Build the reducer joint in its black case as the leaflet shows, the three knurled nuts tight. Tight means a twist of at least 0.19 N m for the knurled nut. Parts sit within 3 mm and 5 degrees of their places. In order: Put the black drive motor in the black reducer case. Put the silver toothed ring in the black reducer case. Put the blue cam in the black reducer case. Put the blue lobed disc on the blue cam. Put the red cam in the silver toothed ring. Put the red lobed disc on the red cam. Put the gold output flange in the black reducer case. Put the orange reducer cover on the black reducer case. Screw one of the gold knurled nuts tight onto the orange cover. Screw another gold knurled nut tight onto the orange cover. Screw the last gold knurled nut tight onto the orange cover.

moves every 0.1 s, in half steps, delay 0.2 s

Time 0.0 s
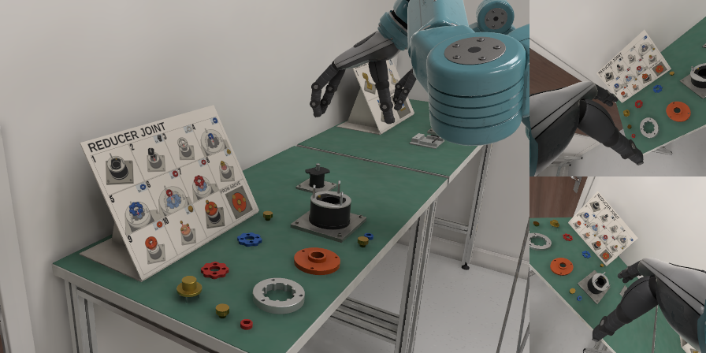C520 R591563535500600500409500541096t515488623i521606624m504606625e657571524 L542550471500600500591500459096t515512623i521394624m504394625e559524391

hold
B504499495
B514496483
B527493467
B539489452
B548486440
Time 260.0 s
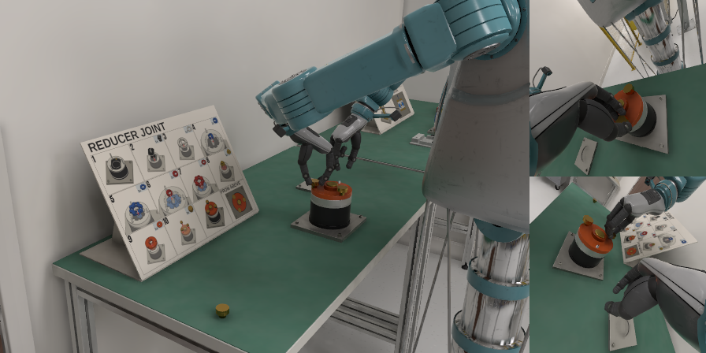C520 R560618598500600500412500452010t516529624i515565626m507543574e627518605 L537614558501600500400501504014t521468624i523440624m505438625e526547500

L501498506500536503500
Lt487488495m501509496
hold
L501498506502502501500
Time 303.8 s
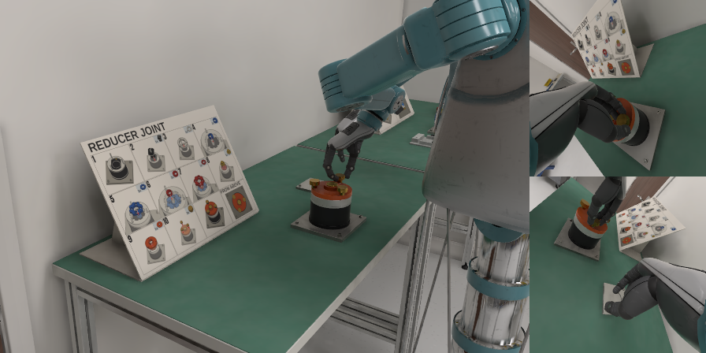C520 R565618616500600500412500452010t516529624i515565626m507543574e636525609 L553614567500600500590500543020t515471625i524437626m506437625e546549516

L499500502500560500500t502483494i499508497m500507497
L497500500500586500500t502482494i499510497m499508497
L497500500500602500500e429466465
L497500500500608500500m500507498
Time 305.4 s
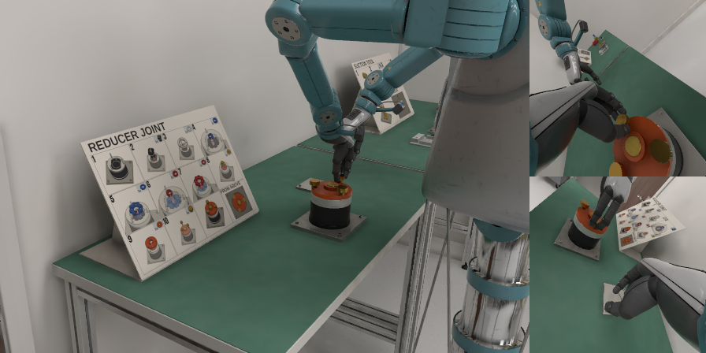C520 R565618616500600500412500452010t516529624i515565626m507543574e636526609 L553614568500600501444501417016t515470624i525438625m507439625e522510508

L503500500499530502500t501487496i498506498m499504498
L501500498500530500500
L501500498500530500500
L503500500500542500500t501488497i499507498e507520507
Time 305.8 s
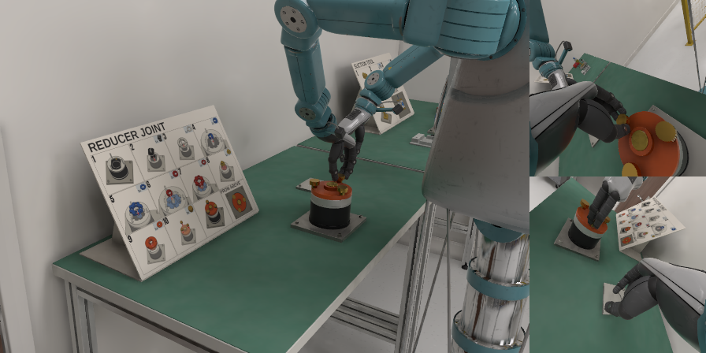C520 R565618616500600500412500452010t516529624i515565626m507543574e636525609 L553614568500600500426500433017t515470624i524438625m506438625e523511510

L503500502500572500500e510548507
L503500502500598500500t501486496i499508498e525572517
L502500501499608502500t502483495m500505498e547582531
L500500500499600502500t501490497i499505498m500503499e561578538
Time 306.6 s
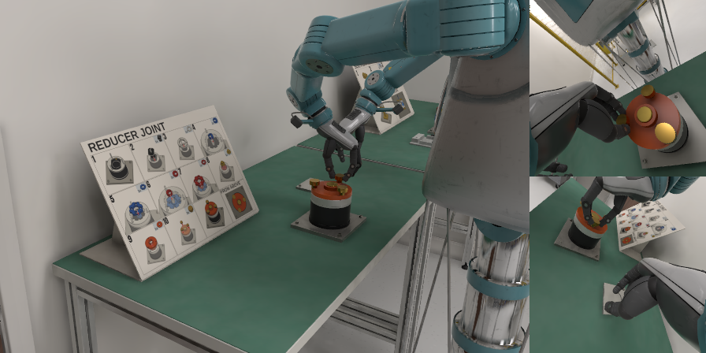C520 R566618616500600500412500452010t516529624i515565626m507543574e636525609 L553614568500600500406500534019t515471624i524437626m506438625e538532519

Lt500502500i500497500m500498500
L499500502500500500500m500498500
hold
Li500499500
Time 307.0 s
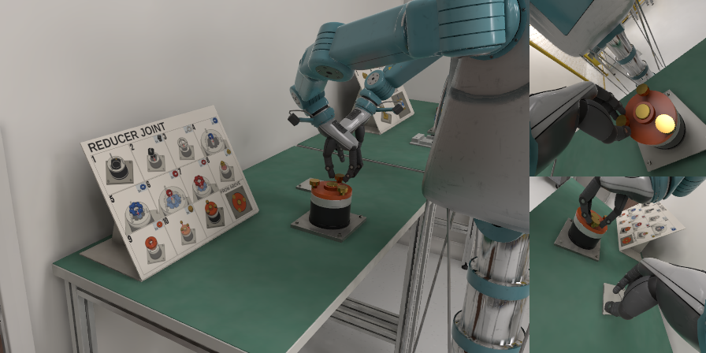C520 R565618616500600500412500452010t516529624i515565626m507543574e636525609 L553614567500600500409500541024t515474625i524435625m506435625e539533520

L500500500500492500500m500499500
L500500500500472500500i500499500e464502475
L500500500500444500500m501499501
L500502500500416500500
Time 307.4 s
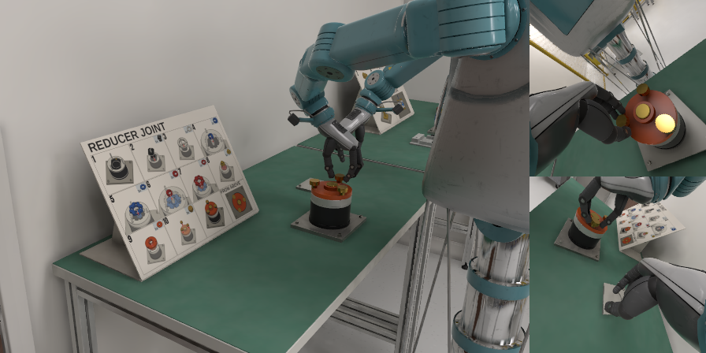C520 R566618616500600500412500452010t516529624i515565626m507543574e636526609 L553614567500600500407500537026t515474625i524433625m506434625e536533518

L498500499500398500500t500499500
L498498499501392498500
L500498500503390500500
L504500501501392498500
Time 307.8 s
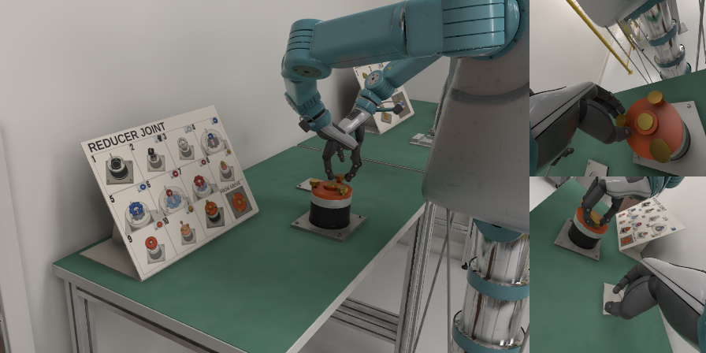C520 R565618616500600500412500452010t516529624i515565626m507543574e636525609 L553614567499600499403499475026t515474625i524433625m507433626e521527504

L504498501501404498500
L501498498501436498500t501501500
L498498499501466498500
L498500499501480498500t502500500e507484507
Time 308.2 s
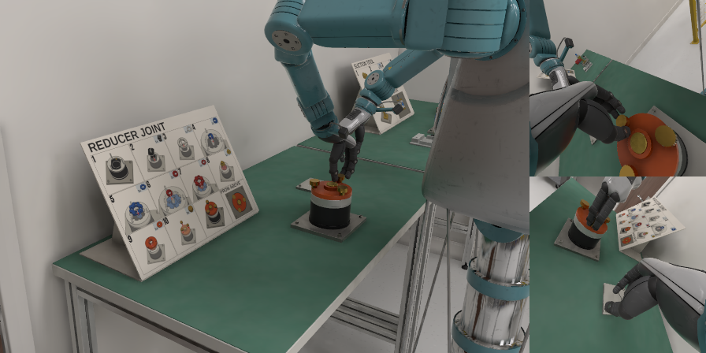C520 R565618616500600500412500452010t516529624i515565626m507543574e636525609 L554614568500600500443500418026t514474625i524433625m507433626e520511507

L497502498500482500500t501500500e502494501
L496502499499480502500
L498502499499480502500
L500500500499482502500e504498505
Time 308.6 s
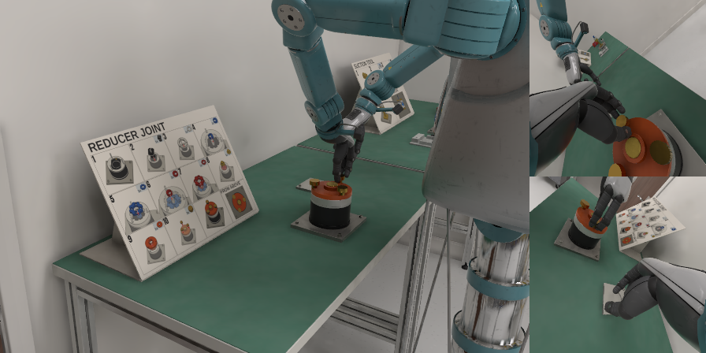C520 R565618616500600500412500452010t516529624i515565626m507543574e636525609 L553614567501600500458501409025t516473624i524433625m507433626e522509508

L500500500500482500500t499501500
L500500500500482500500
L500500500500480500500
L503500500500478500500
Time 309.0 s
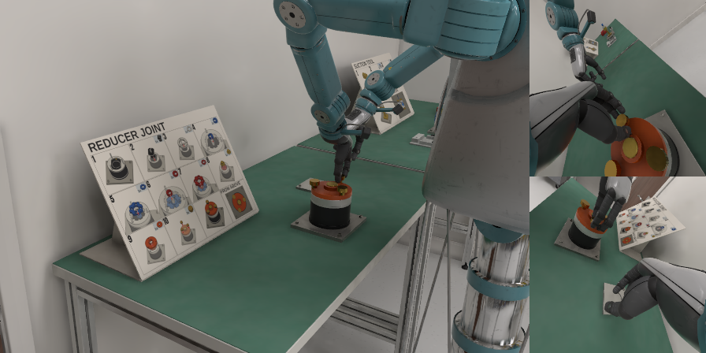C520 R565618616500600500412500452010t516529624i515565626m507543574e636525609 L553614567500600500471500404025t515473624i524433625m507433626e522508509

L502500501503452500500e493520493
L500500503503416500500e484556481
L498502499500396500500e482590473
L500502497497392500500t501499500e498608482
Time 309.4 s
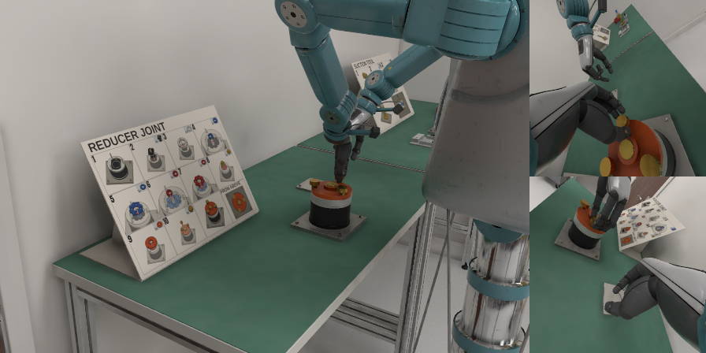C520 R566618616500600500412500452010t516529624i515565626m507543574e636525609 L554614568500600501500501400026t515474624i524433625m507433626e521513507

L500500497499390502500e521610495
L498500499500390500500
L500500500502390501500
L500500503500390503500e567552545
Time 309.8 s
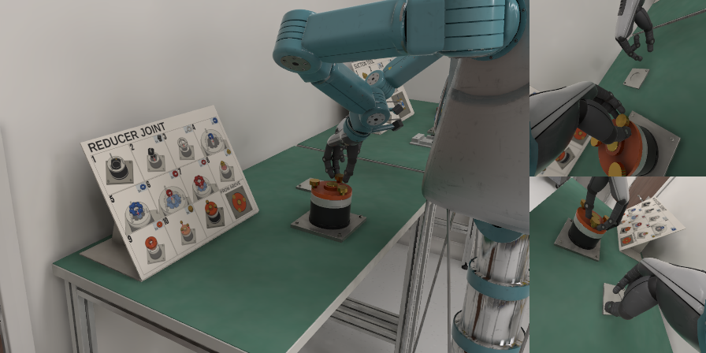C520 R565618616500600500412500452010t516529624i515565626m507543574e636525609 L553614567500600500571500429026t515474624i524433625m507433626e524534506

L500500503500390503500
L500500503502390501500t500498500i500502500m500503500
L502500501502408501500t500495500i500505500m500506500e565544522
L502500501500432503500i500505500
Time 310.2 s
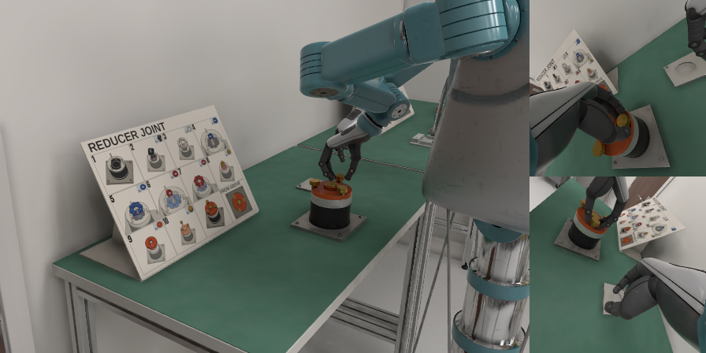C520 R566618616500600500412500452010t516529624i515565626m507543574e636525609 L553614567501600500599499512025t515473624i524433625m507434626e538544514

L500500500499460502500t500499500i500502500m500501500
L500500500500486500500t501494498i499502499m499503498
L500502500500516500500t502487496i499505498m499507497
L500502500502542501500t502482494i498508497m499509496
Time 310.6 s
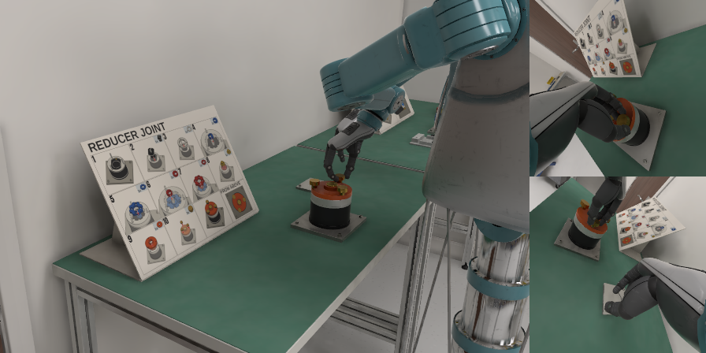C520 R565618616500600500412500452010t516529624i515565626m507543574e636525609 L553614567500600500590500544020t515471624i524436626m506437626e545548516

L497500500502570501500
L497500500500594500500t501483495i499509498m500508497
L497500500500606500500
L499500502500610500500e427458458
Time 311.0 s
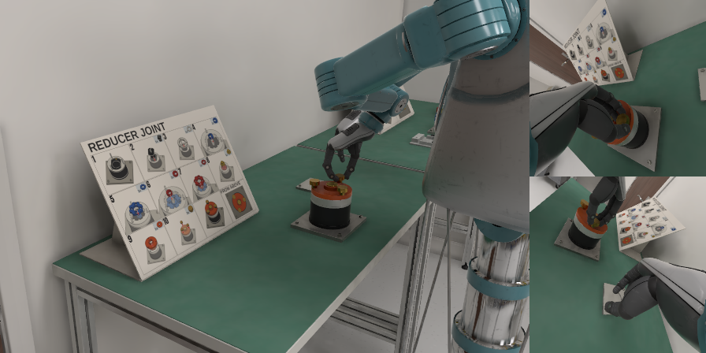C520 R566618616500600500412500452010t516529624i515565626m507543574e636526609 L554614567500600500600500508017t516469624i523437625m506439625e537546512

L499500502500610500500
L499500502498610499500e436448452
L499500502498610499500
L500500500498610499500e452444457
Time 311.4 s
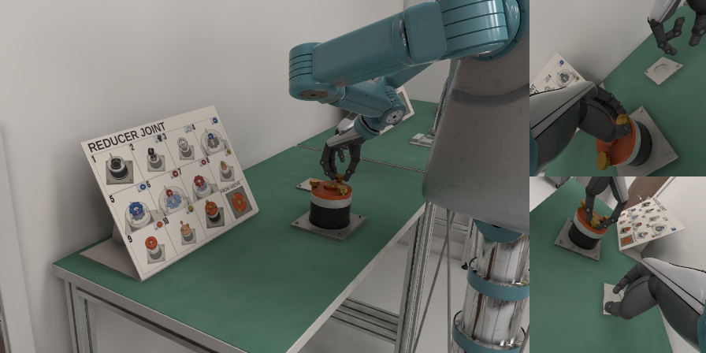C520 R565618616500600500412500452010t516529624i515565626m507543574e636525609 L553614567499600500575501434016t516470624i524438625m506439625e522537502

L500500500501612498500e465436473
L502502501500612497500
L503502500498610499500
L503500502501606498500
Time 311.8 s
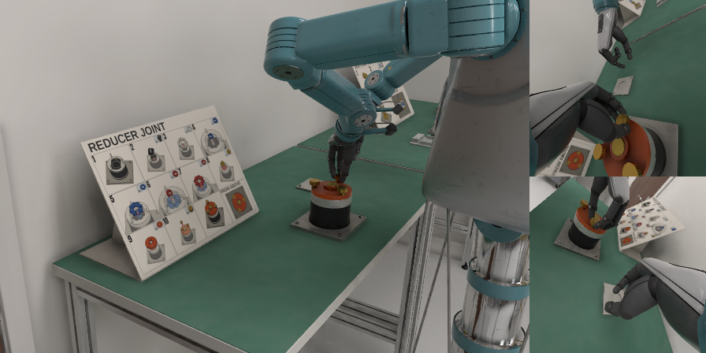C520 R565618616500600500412500452010t516529624i515565626m507543574e636525609 L553614567499600500494500400016t516469624i524438626m506439625e515523497

L500498503501582498500e548432568
L500498500498554499500
L501500498497536500500t499482494e516494519
L503500500500530500500
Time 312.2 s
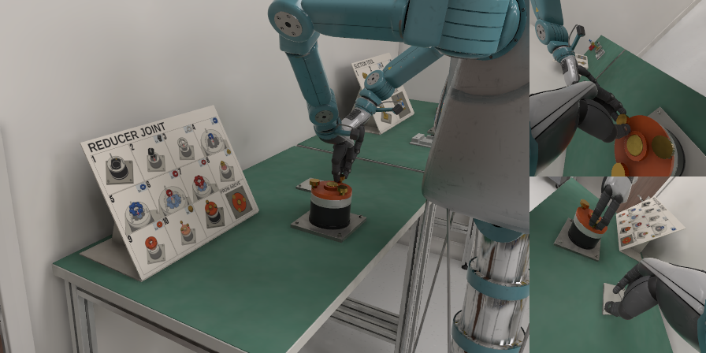C520 R566618616500600500412500452010t516529624i515565626m507543574e636525609 L553614568500600501441501419016t516469624i524438626m506439625e522510509

L501500498500530500500e505508506
L501500498500530500500
L500500500498532499500e505516506
L503500502500554500500e509532509
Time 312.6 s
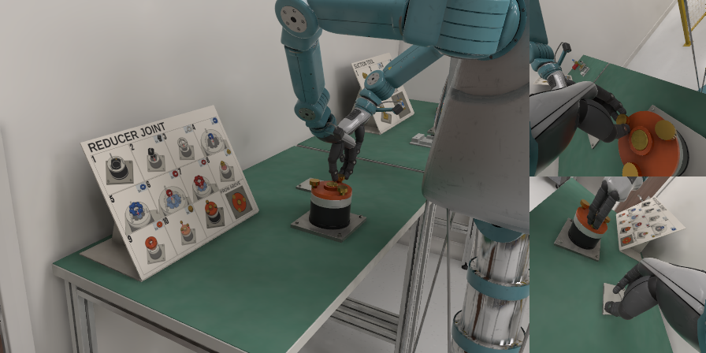C520 R565618616500600500412500452010t516529624i515565626m507543574e636525609 L553614567500600501424500435016t515469624i524438626m506438625e524511510

L504498501500584500500e517556514
L504498501500604500500e533574523
L502500501499608502500t501485495i498507497m500507497e555582534
L502500501499592502500t500493498i499503499m500503499e565570536
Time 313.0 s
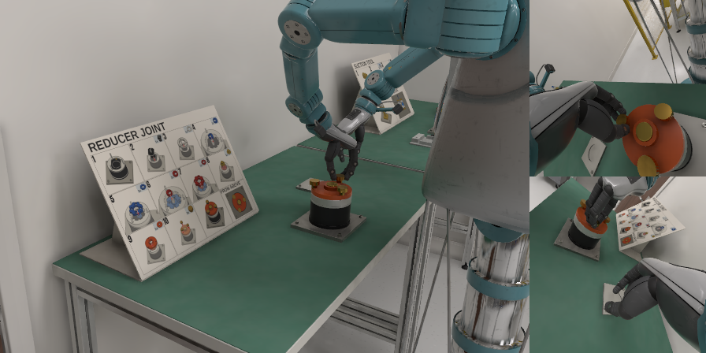C520 R565618616500600500412500452010t516529624i515565626m507543574e636525609 L553614568500600501403500477016t514469624i524438626m506438625e527522513

L501498498500570500500t500501500i501500500m500499500
L501498498500544500500t500501500i500499500e543528523
Lt500501500i500498500m500498500
Lt500501500i500497500m500498500
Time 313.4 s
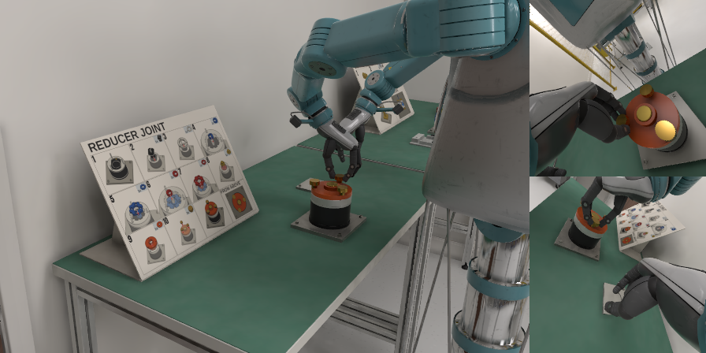C520 R566618616500600500412500452010t516529624i515565626m507543574e636525609 L553614567500600500407500537019t515472624i524437625m506437626e539533520

Lt500502500i500497500m500497500
hold
hold
L500502500500478500500t501500500i500499500m500498500e474500482
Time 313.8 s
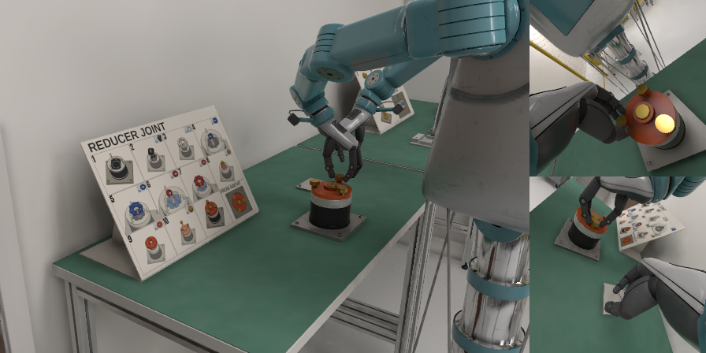C520 R565618616500600500412500452010t516529624i515565626m507543574e636525609 L553614567500600500409500541024t515473624i524434625m506434626e539533520

L499502502500452500500m500499500
L497500500500424500500
L498498499502402501500
L500498500503392500500
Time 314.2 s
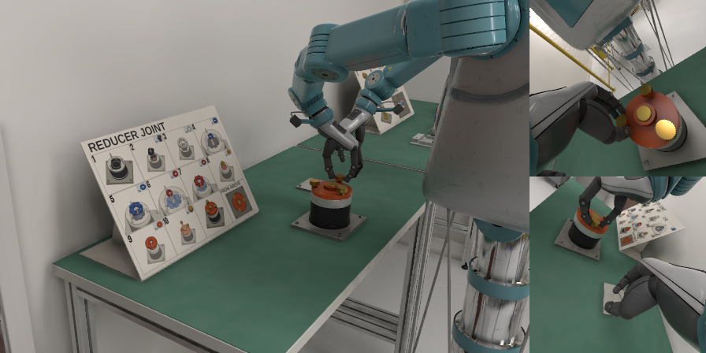C520 R565618616500600500412500452010t516529624i515565626m507543574e636526609 L553614568499600500402499519026t515474624i524433625m506433626e530531513

L500498500501390498500
L503500500501392498500
L504500501502398497500
L502500497502426497500
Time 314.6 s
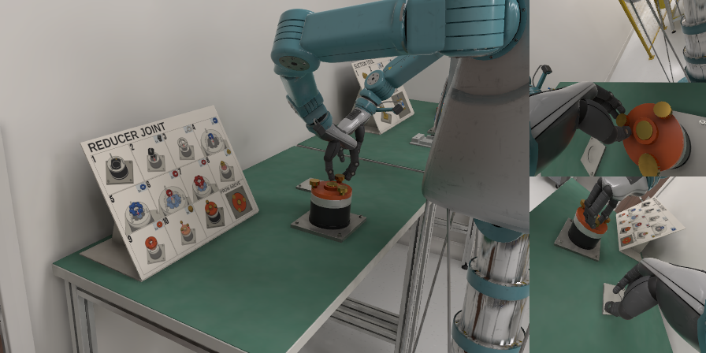C520 R565618616500600500412500452010t516529624i515565626m507543574e636526609 L553614568499600499423499437025t514473624i524433625m506433626e518521502

L498498499501458498500
L500498500500476500500e513480516
L497500500500482500500
L497502498499480502500
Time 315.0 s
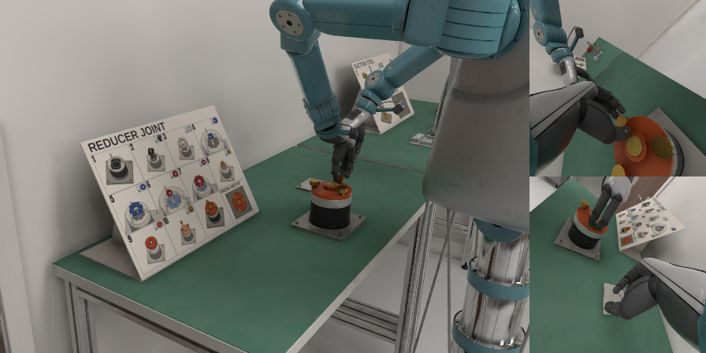C520 R566618616500600500412500452010t516529624i515565626m507543574e636526609 L554614568501600500451501413026t515473624i524433625m506433626e521510507

L498500499499480502500
L500500500500480500500
L500500500500482500500t499501500e500500500
L500500500500482500500
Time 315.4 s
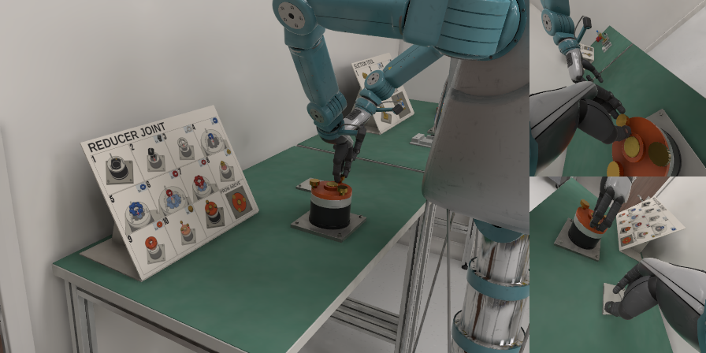C520 R566618616500600500412500452010t516529624i515565626m507543574e636525609 L553614568500600500464500407025t516473624i524433625m506433626e522508509

L500500500500480500500
L502500501500480500500
L502500501502458501500e497516498
L500500503502422501500e486544485
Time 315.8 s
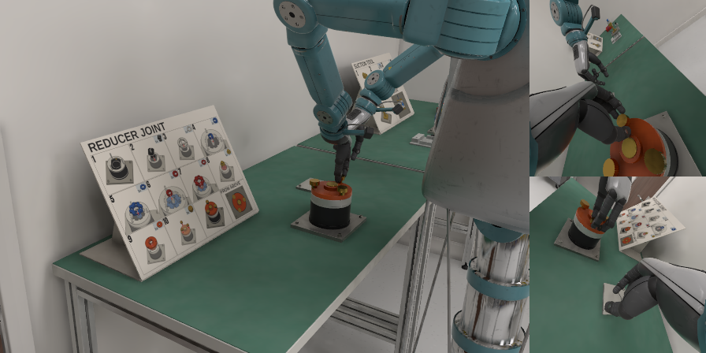C520 R565618616500600500412500452010t516529624i515565626m507543574e636525609 L553614567500600500477500403026t515474624i524433625m506433626e523508509

L501502498500400500500t501499500e483582476
L500500497500392500500e493608475
L498502496500390500500e516614492
L497502498500390500500
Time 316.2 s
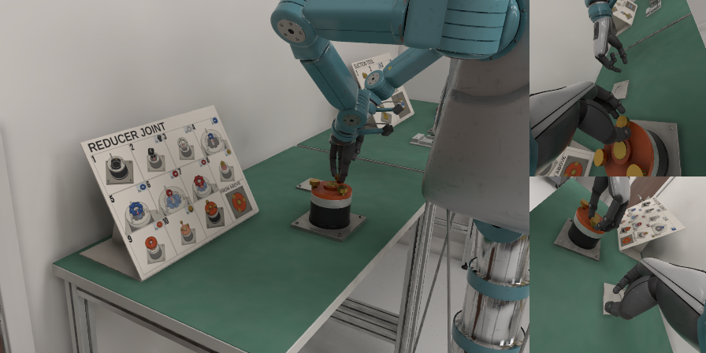C520 R565618616500600500412500452010t516529624i515565626m507543574e636525609 L554614568500600501534500406026t515474624i524433625m506433626e520523505

L499500502500390500500
L500498503500390503500
L500500503500390503500e572548541
L500500503502390501500i500501500m500501500
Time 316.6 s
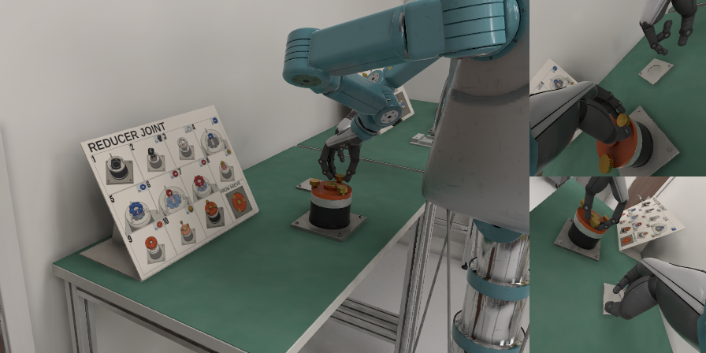C520 R565618616500600500412500452010t516529624i515565626m507543574e636525609 L553614567501600500591499459026t515474624i524433625m506433626e530539510

L500500503502404501500t500496500i500505500m500506500e568546526
L500500500499426502500e556544515
L501502498499454502500t500496500i500505500
Lt500496499i499502499m500502498
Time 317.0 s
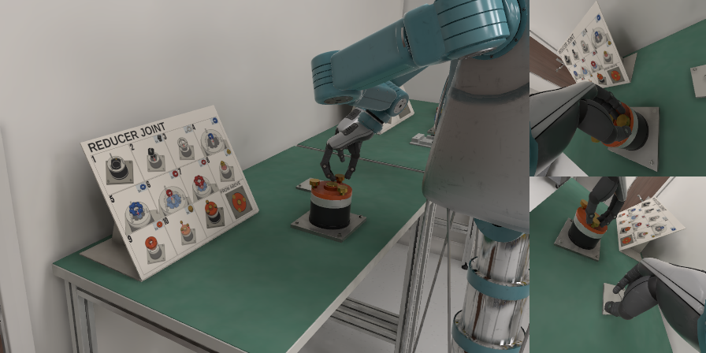C520 R565618616500600500412500452010t516529624i515565626m507543574e636526609 L553614567501600500595499531021t515472624i524436625m506436626e544548515

R500500500 L500500500502510501500t501489497i498505498m500504497
L499500502502536501500t502483494i498508497m500507496
L497500500500564500500
L497500500500590500500t502490497i499506498m500504499e440474470
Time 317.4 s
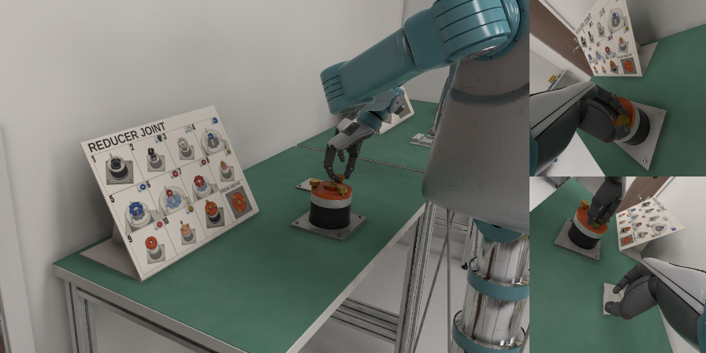C520 R566618616500600500412500452010t516529624i515565626m507543574e636526609 L554614567500600500593500537018t515470624i524436625m506438625e543549515

L499498502500606500500t502488497i499507498m500504499
L499498502500610500500t502486496i499508498m500505498e425456457
L499500502500610500500t502484495m500506497
L499500502500610500500e433448453
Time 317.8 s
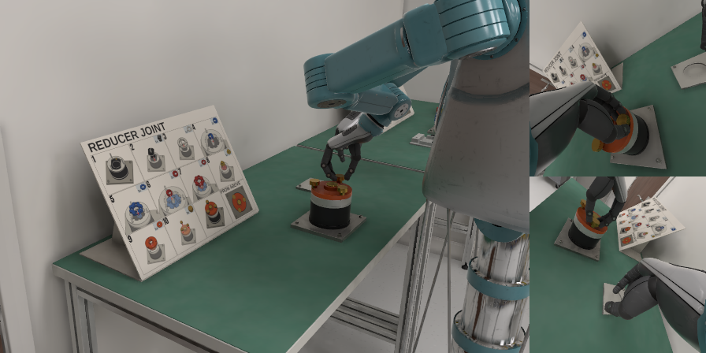C520 R565618616500600500412500452010t516529624i515565626m507543574e636526609 L553614567500600500596500473017t515470624i524437625m506438625e530542508

L500498503498610499500t502483495i498510497m500507498
L500498503500610497500m500506498e450442457
L502500501500612497500
L503500500500612497500e480430493
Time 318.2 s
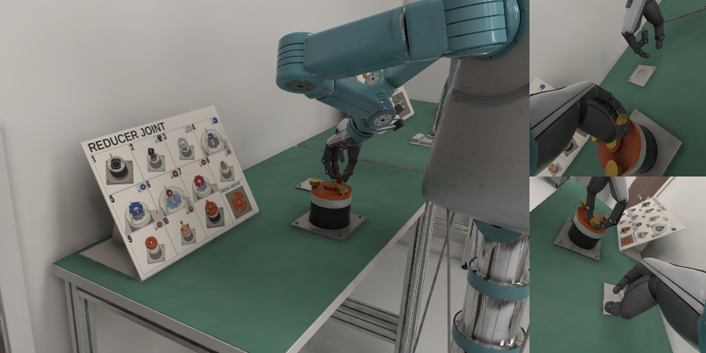C520 R565618616500600500412500452010t516529624i515565626m507543574e636526609 L553614567499600499547500412017t515470624i524437625m506439625e518531498

L504502501500610497500
L504500501501608498500
L503498502503588500500e548424571
L503498500500558500500e535462544
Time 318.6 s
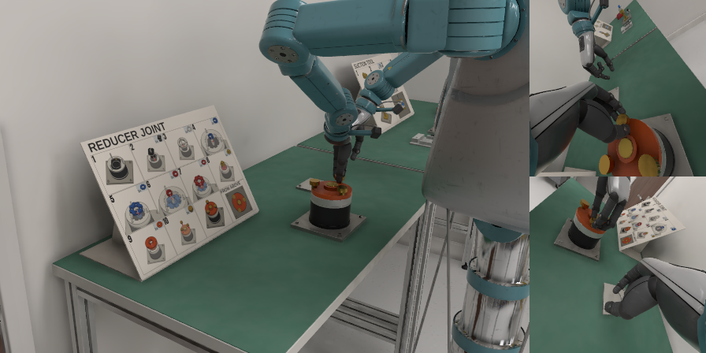C520 R565618616500600500412500452010t516529624i515565626m507543574e636526609 L553614568500600500460500409017t515470624i523437625m506439625e518514503

L501498498497538500500
L501500498498532499500e509504511
L503500500498530499500
L502498497498530499500t501486496i499509497m500505498e505508506
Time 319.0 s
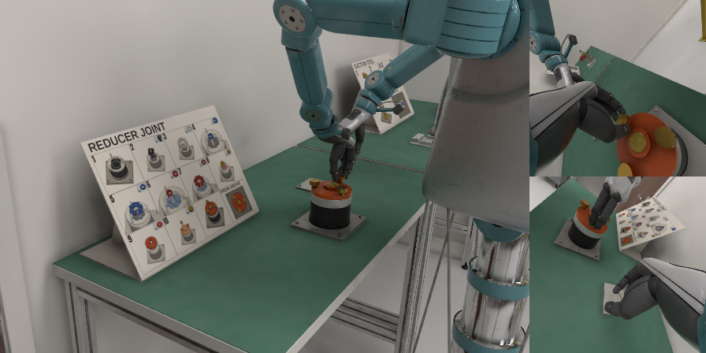C520 R565619616500600500412500452010t516529624i515565626m507543574e636526609 L553614568499600501433500426017t515470624i524437625m506439625e523510509

L502498497500530500500t501488497i499508498m500504499
L503500500500548500500t502485496i499509497m500506498e507524505
L504498501500580500500t502483495i498510497e513552509
L504500501500600500500e528574520
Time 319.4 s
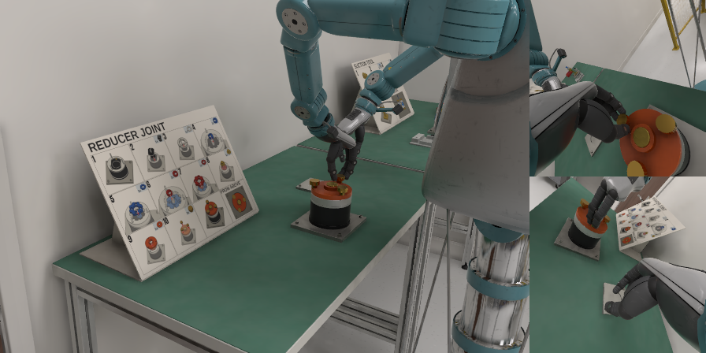C520 R565619616500600500412500452010t516529624i515565626m507543574e636526609 L553614568500600501417500444017t515470624i524437626m506438625e524513511

L503500500499608502500e550582533
L501498498499598502500t501491498i500505499m500503499e563574539
L501500498497576500500t500501500i501500500m500501500
L500500497498548499500t500501500i500499500m500499500e548534522
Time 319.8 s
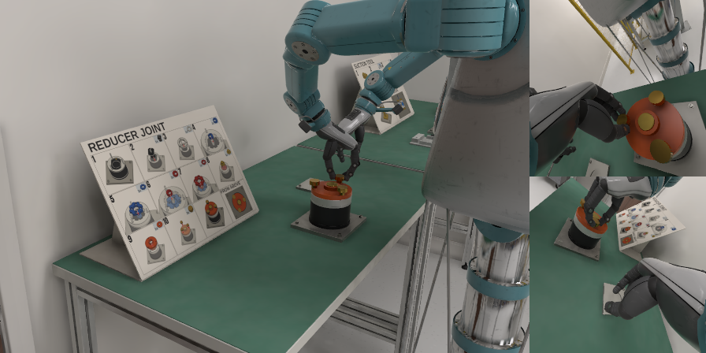C520 R565618616500600500412500452010t516529624i515565626m507543574e636526609 L553614568500600501401500513017t515470624i524437625m506439625e533529517

L500500497500522500500t500501500i500498500m500498500
L500500497t500501500i500498500m500497500
Lt501502500i500497500m500498500
hold
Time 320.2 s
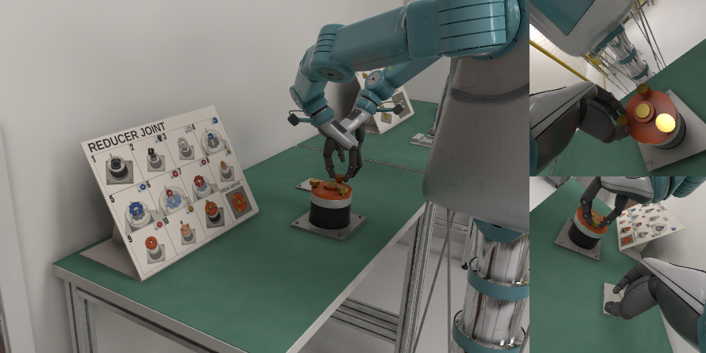C520 R565619616500600500412500452010t516529624i515565626m507543574e636526609 L553614567500600500409500541022t514472624i524435626m506436626e540533520

L502500501500486500500
L500500500500466500500m500498500e461498472
L499500502500440500500
L499500502502412501500
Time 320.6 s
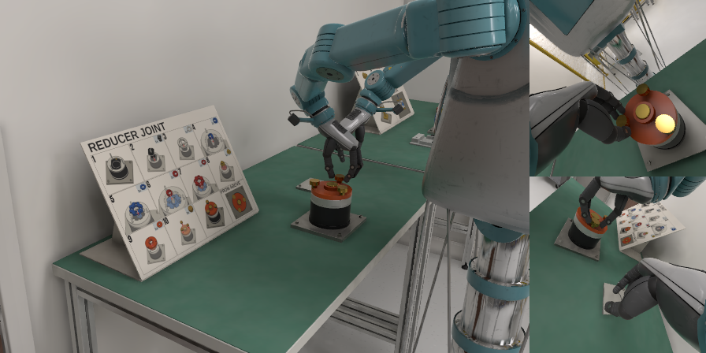C520 R566618616500600500412500452010t516529624i515565626m507543574e636526609 L553614567500600500405500531025t515474624i524433626m506434626e536533517

L500500500503396500500
L501498498501390498500
L501498498501390498500
L504498501501392498500
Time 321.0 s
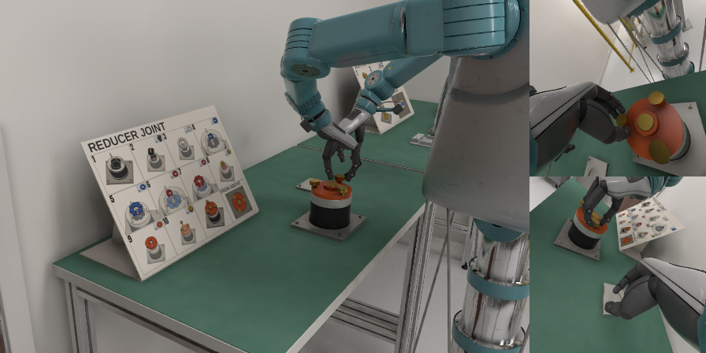C520 R565618616500600500412500452010t516529624i515565626m507543574e636526609 L553614568499600500407499462026t515474624i524433626m506433626e520527504

L503500500502410497500
L500500497501444498500
L498498499501470498500t501500500
L497500500500480500500e505490506
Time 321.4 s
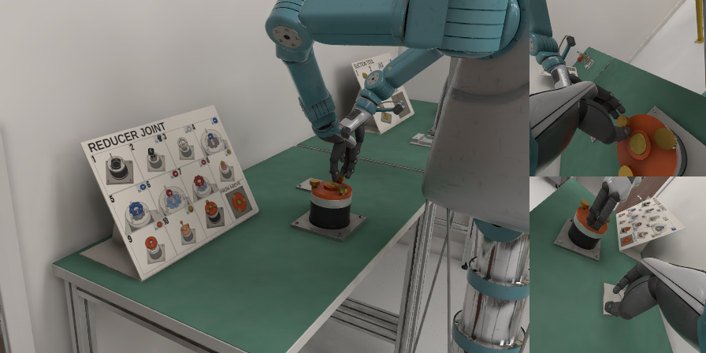C520 R566618616500600500412500452010t516529624i515565626m507543574e636526609 L554614568500600500445500417026t514473624i524433626m506433626e521511507

L498502499500482500500
L497502498499478502500
L498500499499480502500
L500500500500482500500
